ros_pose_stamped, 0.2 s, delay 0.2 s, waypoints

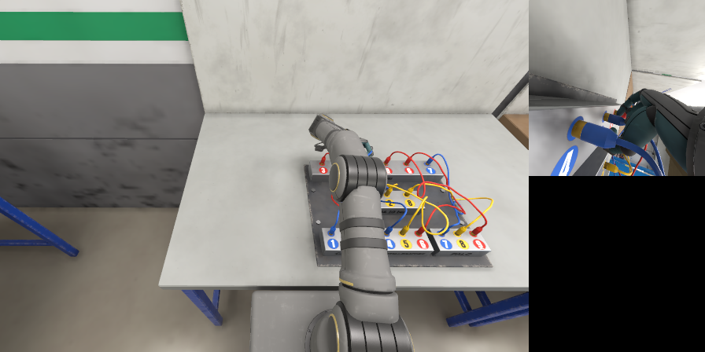R 572 -187 62, -54 -52 -66, 65 -76 6, 14, tips 12 21 90, 14 58 91, 5 37 55. Base. Head 0 50. Camera 17 159 652, 64 0 -77, 0 -100 0
pose: {position: {x: 0.5716, y: -0.1875, z: 0.0615}, orientation: {x: 0.860, y: 0.304, z: -0.374, w: 0.169}}
gripper: {position: 0.0137}
thumb: {thumb_x: 0.0122, thumb_y: 0.0213, thumb_z: 0.0904}
index: {index_x: 0.0141, index_y: 0.0582, index_z: 0.0912}
middle: {middle_x: 0.0053, middle_y: 0.0369, middle_z: 0.0551}
base: {forward: 0.0000, left: 0.0000, turn_left: 0.000}
head: {pan: 0.001, tilt: 0.873}

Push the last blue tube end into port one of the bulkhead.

pose: {position: {x: 0.5718, y: -0.1876, z: 0.0614}, orientation: {x: 0.858, y: 0.309, z: -0.375, w: 0.164}}
gripper: {position: 0.0178}
thumb: {thumb_x: 0.0130, thumb_y: 0.0185, thumb_z: 0.0902}
index: {index_x: 0.0133, index_y: 0.0611, index_z: 0.0916}
middle: {middle_x: 0.0053, middle_y: 0.0366, middle_z: 0.0639}
base: {forward: 0.0003, left: -0.0005, turn_left: 0.000}
